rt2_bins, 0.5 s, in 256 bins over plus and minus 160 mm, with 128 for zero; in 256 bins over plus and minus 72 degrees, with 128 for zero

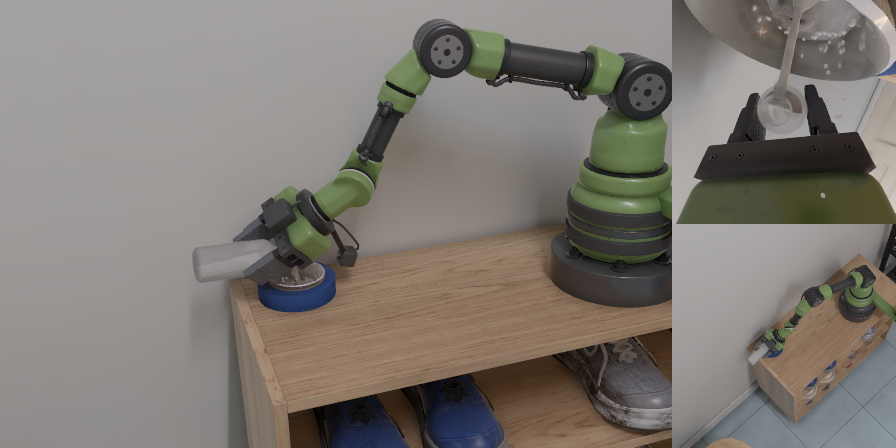R 496 -118 689, 79 -22 -57, -6 90 -44, 48. Camera 624 791 1119, -24 -89 -39, -96 28 -5

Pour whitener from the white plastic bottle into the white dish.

0 128 128 128 128 128 128 133
